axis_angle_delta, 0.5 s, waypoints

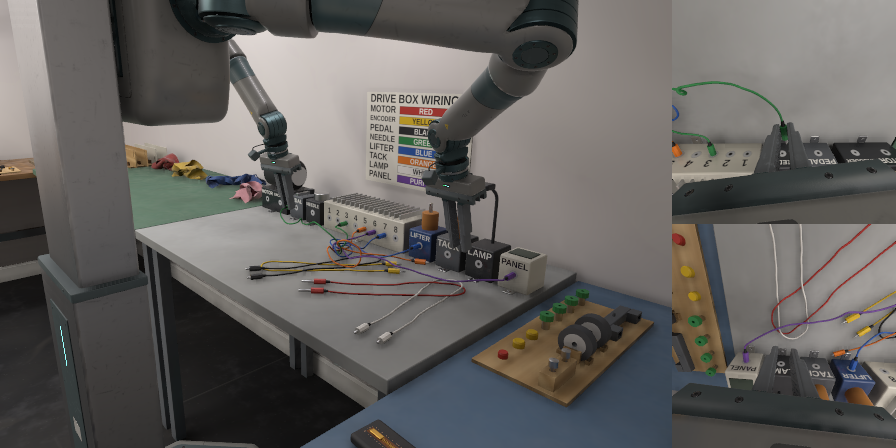R 571 -324 107, 24 -2 -97, 8 100 0, 22. L 548 301 83, 23 4 -97, -17 99 0, 13. Base. Camera -338 -924 460, 64 72 -28, 75 -66 0

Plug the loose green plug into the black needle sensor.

right position: -2.0 10.7 1.4; rotation: 0.00 0.12 -0.99 5.3
left position: 5.1 0.6 -3.8; rotation: -0.01 -0.05 -1.00 9.8; gripper: 0.0
base: 0.0 0.0 0.0
